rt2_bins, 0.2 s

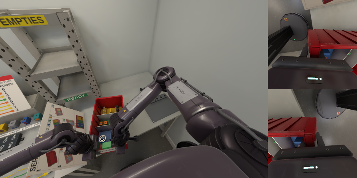R 302 -8 130, 8 13 -99, -97 25 -5, 27. L 333 113 130, 0 -16 -99, 97 -25 4, 26. Base. Head -24 45. Camera 133 -32 784, 64 -29 -71, -41 -91 0

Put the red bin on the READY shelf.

0 128 128 152 128 128 128 254 128 128 150 128 128 128 254 128 128 128 128 128
